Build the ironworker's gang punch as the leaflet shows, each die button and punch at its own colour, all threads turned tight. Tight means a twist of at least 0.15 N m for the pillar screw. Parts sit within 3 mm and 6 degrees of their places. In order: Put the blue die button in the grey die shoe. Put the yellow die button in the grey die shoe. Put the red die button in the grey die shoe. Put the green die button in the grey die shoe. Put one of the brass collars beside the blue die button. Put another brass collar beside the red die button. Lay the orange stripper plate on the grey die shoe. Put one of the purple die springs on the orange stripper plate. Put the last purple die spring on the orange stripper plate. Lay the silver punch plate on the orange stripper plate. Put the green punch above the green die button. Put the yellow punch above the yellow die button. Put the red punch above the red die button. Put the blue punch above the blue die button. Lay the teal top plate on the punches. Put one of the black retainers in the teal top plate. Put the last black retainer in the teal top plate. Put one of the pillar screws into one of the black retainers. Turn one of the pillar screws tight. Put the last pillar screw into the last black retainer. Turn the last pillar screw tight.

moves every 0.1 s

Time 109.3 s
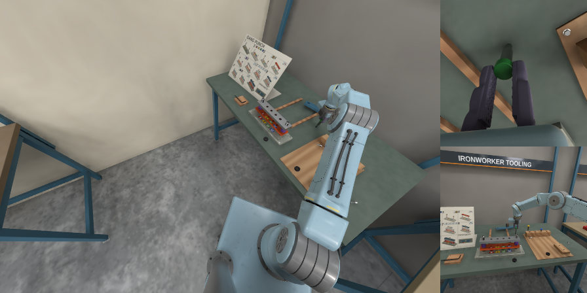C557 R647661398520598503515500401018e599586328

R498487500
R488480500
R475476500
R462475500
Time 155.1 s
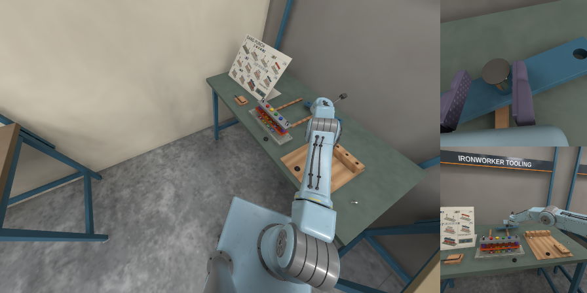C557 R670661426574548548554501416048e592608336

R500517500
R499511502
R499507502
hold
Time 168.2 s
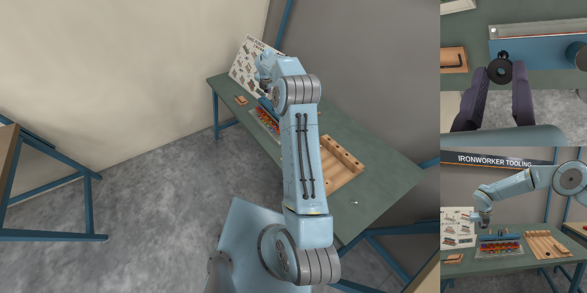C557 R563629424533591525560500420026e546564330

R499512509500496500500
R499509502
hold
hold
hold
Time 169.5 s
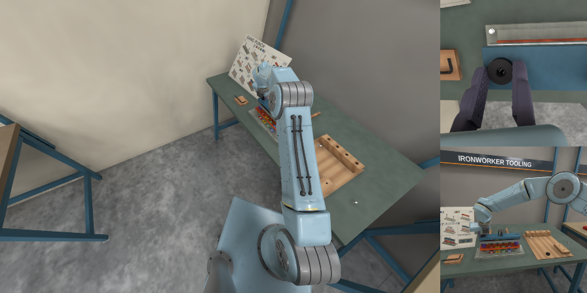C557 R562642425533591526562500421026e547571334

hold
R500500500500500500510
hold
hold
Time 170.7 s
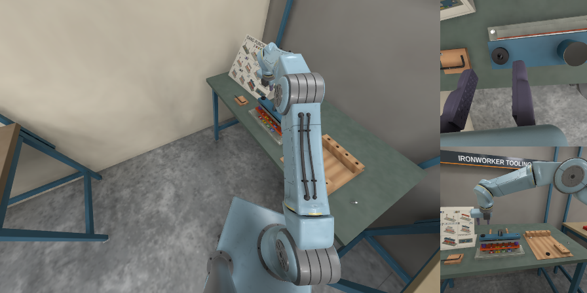C557 R565622420535591521552500415040e547562330

R513494457499530502500e491476483
R516511450499535502500e491479484
R517516448499538502500e494482486
R516517448499538503500e497484487
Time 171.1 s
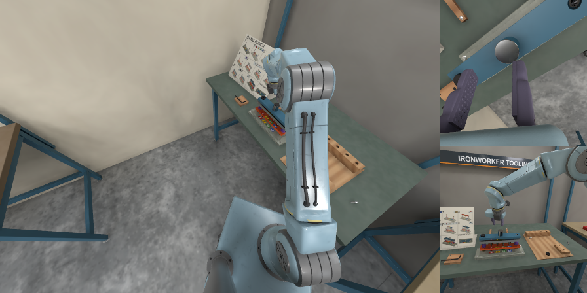C557 R571625401538593504509500400040e544552322

R515518447500538503500
R515518447500537502500
R515518448500537502500
R514517450501537502500
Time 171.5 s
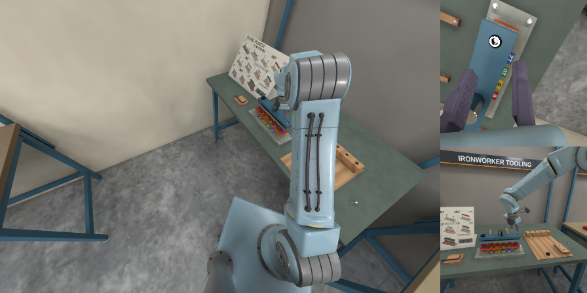C557 R577632378530594485454500411040e545546317

R514518450501537502500
R514517450501537502500
R514517451502537501500
R514517451502536501500e507491491
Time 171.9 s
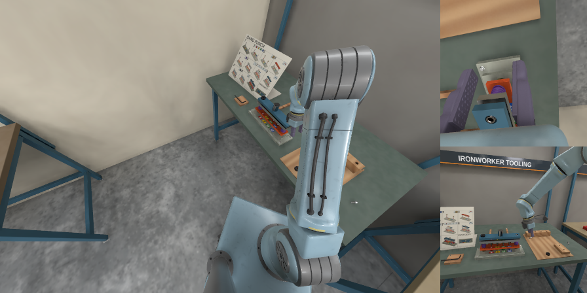C557 R584640356515595474413500450040e548541312

R514516452502536501500e508493492
R514519453502536501500
R513524455502533500500
R510530464502527500500
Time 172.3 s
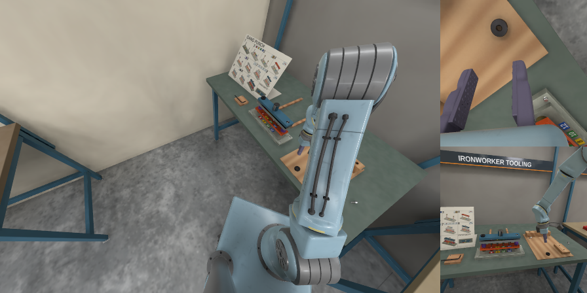C557 R590651333498596474400500507040e553539310

R507537476501518500500
R504536488500510500500
R502526495
R500513499
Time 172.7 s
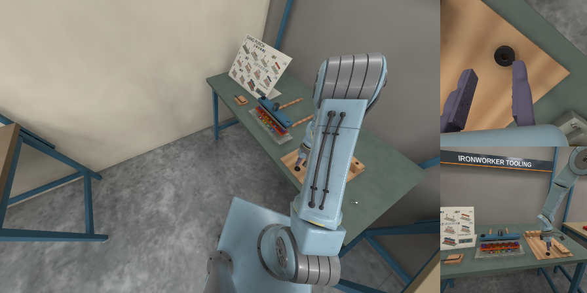C557 R592663328494597475402500521040e560545316

R500505500
hold
R500500500
hold
R500503501
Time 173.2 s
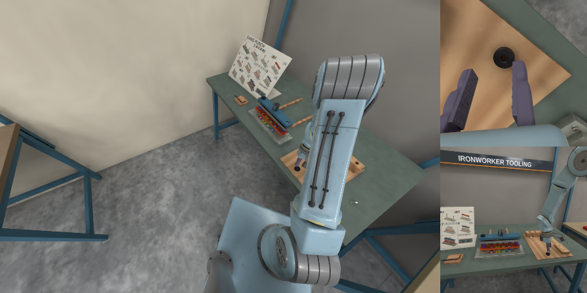C557 R592665329495597475402500520040e560546317

R500508501
R500515501
R499520501
R500519501
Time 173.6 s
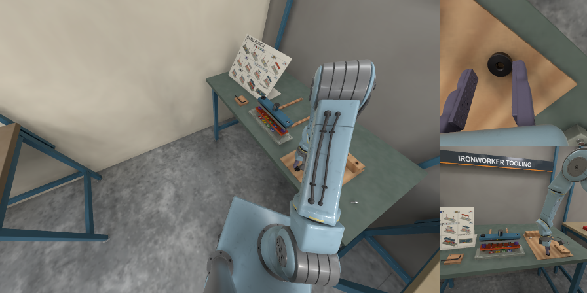C557 R592672329494597474402500520040e562550320

R502514500
R502508500
hold
hold
hold
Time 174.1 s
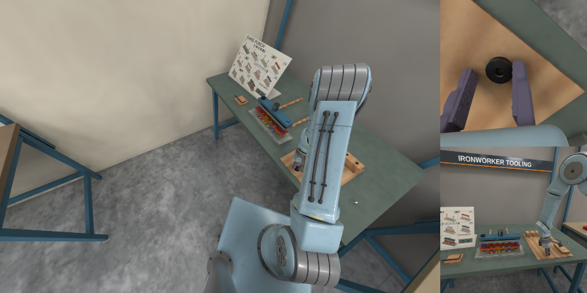C557 R592674329495597475402500520040e563553322

R500502500500500500460
hold
hold
hold
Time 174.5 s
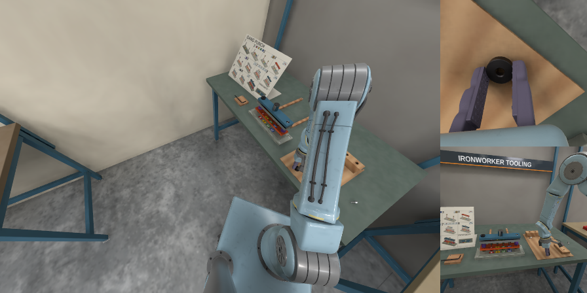C557 R592674329495597475402500520027e563553322

hold
hold
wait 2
R501496500
R500488501e492493496
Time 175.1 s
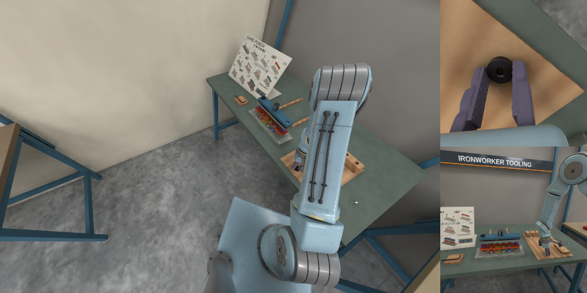C557 R592674329495597475402500520026e563552322

R499475503
R498465508
R496465523
R493469538
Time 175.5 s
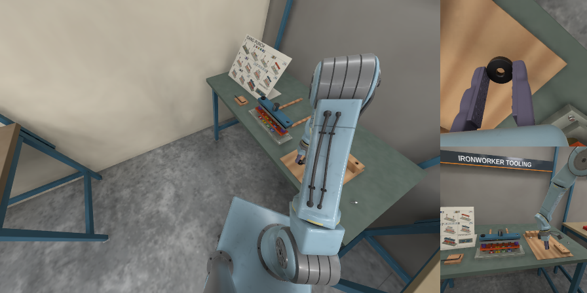C557 R592662332495597475402500520026e557545317

R491474544
R491473545
R491473544
R491473546
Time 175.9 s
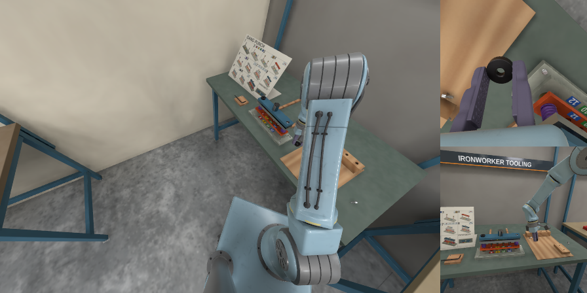C557 R588650351495597474402500520026e553546318

R491473546499500501500
R491473544
R492474542
R493478537e499516513
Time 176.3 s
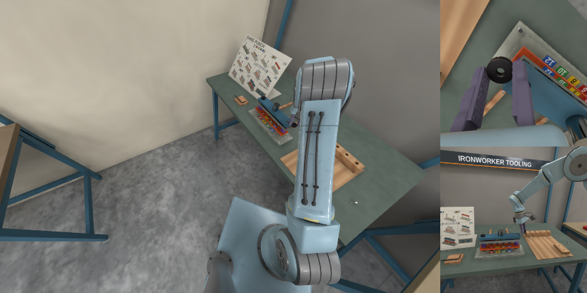C557 R584636373494596473402500520026e553551322

R495484528
R496491517
R499496507
hold
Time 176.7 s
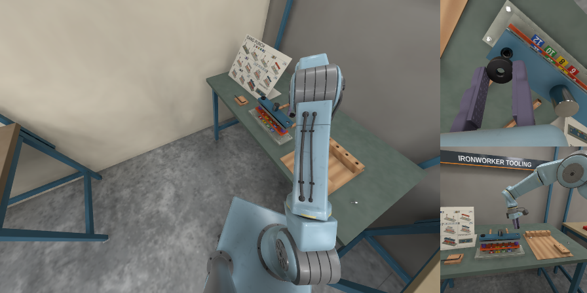C557 R582631381494596474402500520026e552556325

hold
hold
R500507500
R500515500
R500522501501500499500
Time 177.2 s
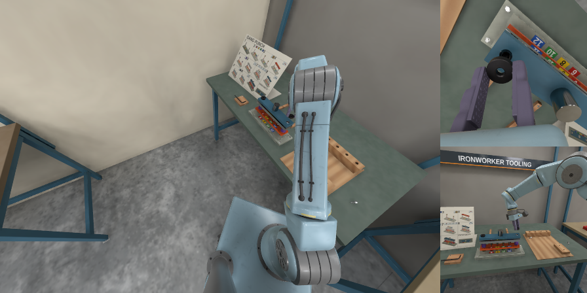C557 R582635381494596474402500520026e553557326

R500524501
R499518500
R500511500
hold
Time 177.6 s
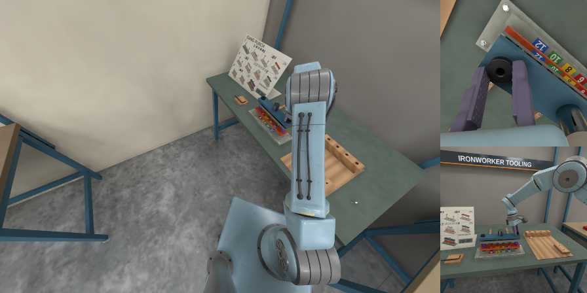C557 R582643382495597474402500520026e552560328

hold
hold
R500500500500500500510
hold
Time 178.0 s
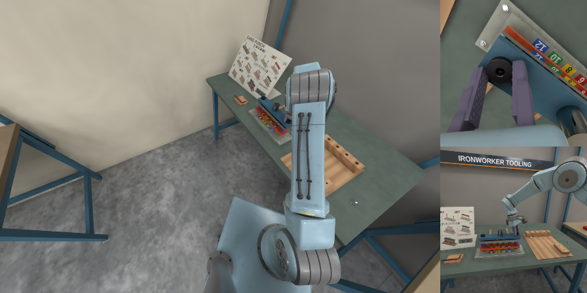C557 R582643382495597474402500520033e552560328

hold
hold
R500497500
R499490500
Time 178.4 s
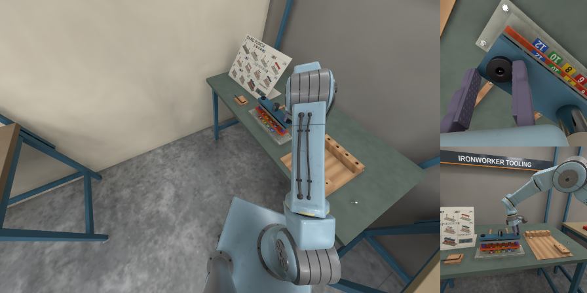C557 R582642382495597474402500520036e552559328

R504485498501502500500
R515483495502506500500
R529489491502510500500
R541502487502514499500
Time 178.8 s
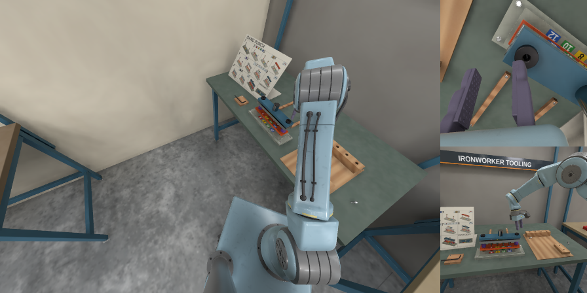C557 R591636379493597478405500531036e556556325

R547511485503516499500
R549513484503517499500e523505501
R549513484503517498500
R550514484503518498500
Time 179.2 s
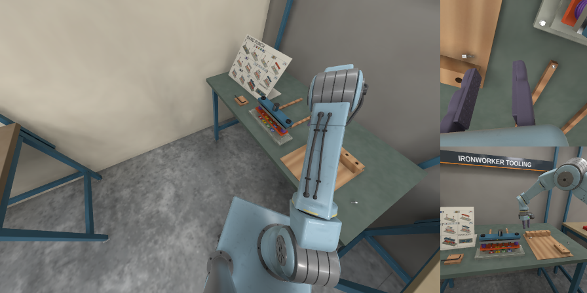C557 R612642372490598485416500555036e566558325

R549515484503517498500
R546520485502515498500
R537528488502513498500
R526536492501509498500
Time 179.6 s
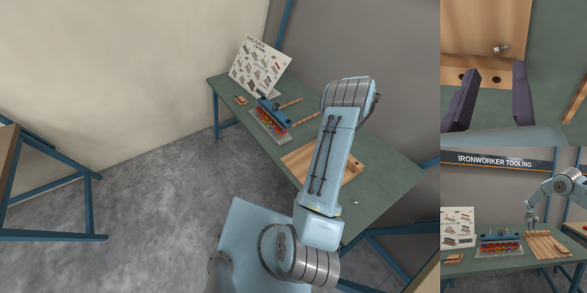C557 R630653366489599490430500572036e578564326

R514535495501505499500
R505525499
R501514499
hold
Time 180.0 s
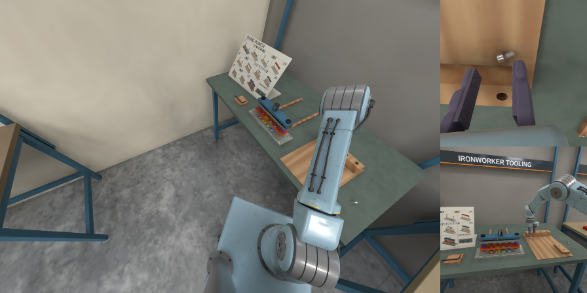C557 R633663365490599491432500574036e582570329

R500501500
hold
hold
R500504501501500498497e495502503
R501508501503499496500e493502503
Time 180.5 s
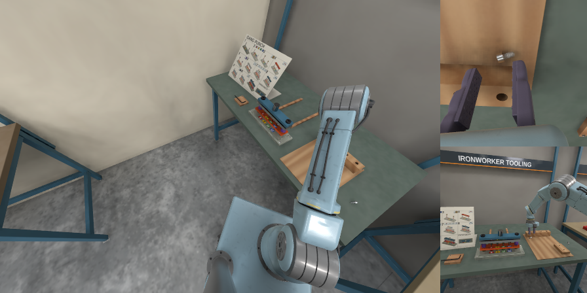C557 R633663366491599492432500574033e581570329

R501513501505497494500
R503517501506497493500
R502519501505498495500
R500519501503499497500
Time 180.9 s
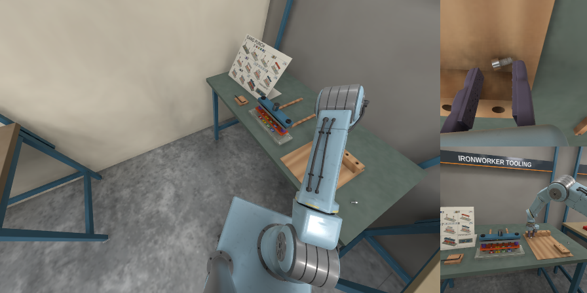C557 R634669366499600498430500571033e580571330

R501514500
R501510499
hold
hold
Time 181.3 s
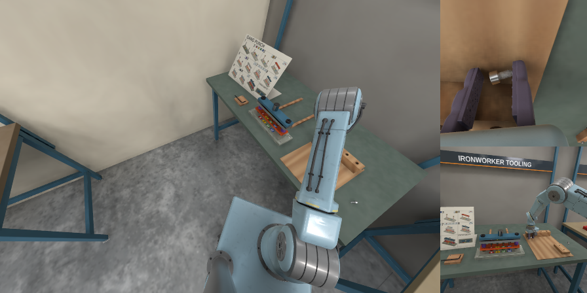C557 R634675366500600500429500571033e581573331

R500500500500500500466
hold
hold
hold
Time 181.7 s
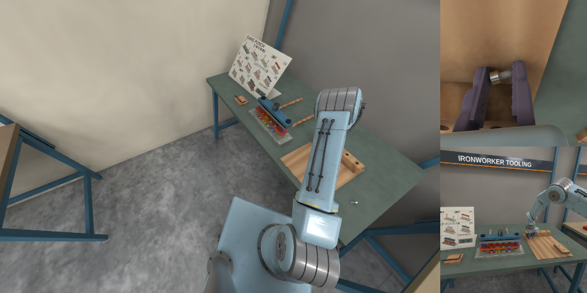C557 R634675366500600500429500571024e581573331

hold
hold
hold
hold
R500495500
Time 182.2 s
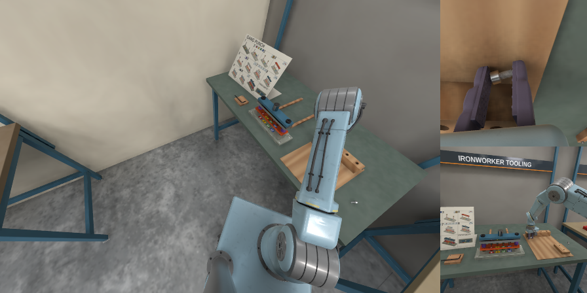C557 R634675366500600500429500571023e581573331

R498490499
R487489493
R476492486
R468495482
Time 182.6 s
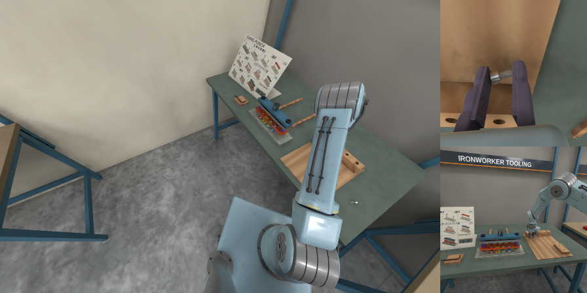C557 R629671363500600500429500571023e577567329

R464499481
R468504483
R474508485
R487510492
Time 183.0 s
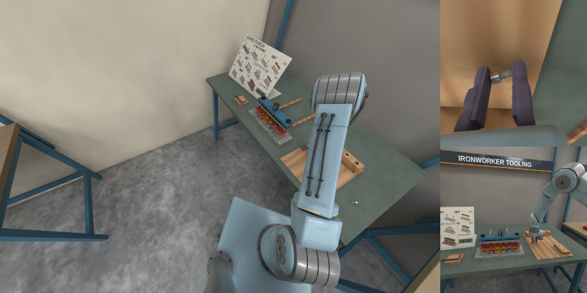C557 R615672355500600500429500571023e570560326

R495510497
R500506500e499505504
hold
R500501500
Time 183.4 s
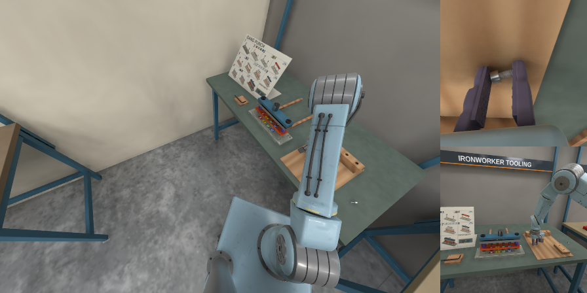C557 R614675355500600500429500571023e569562327

hold
R500501500500500500510
R500501500500500500509
hold
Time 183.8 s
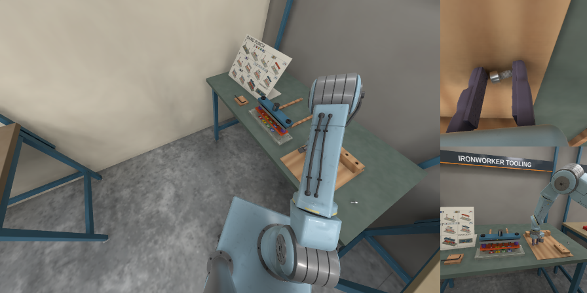C557 R614675355500600500429500571033e569562328

hold
R500500500
R499495501
R499489501500498500493
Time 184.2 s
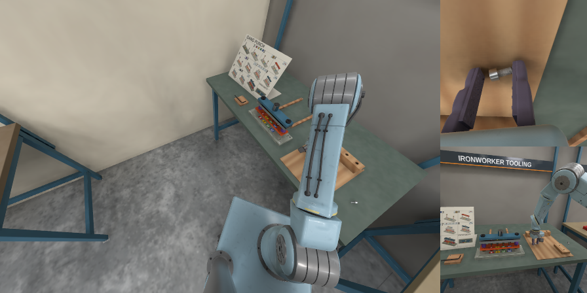C557 R614673355500600500429500570031e569561327

R499484500499490501500
R501484498498480501500
R502489496498472501500
R502494495497467502500
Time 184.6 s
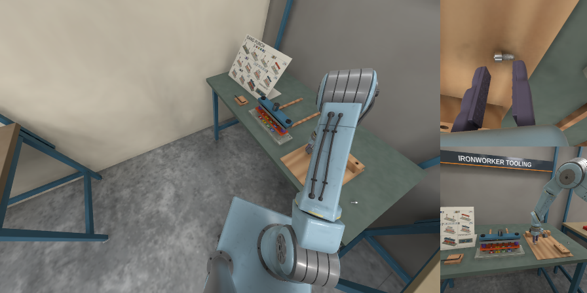C557 R614668354499600498410500543026e570556323

R503496495497465501500
R503496496497464501500
R502496495497465500500
R502497495497466500500e503496496
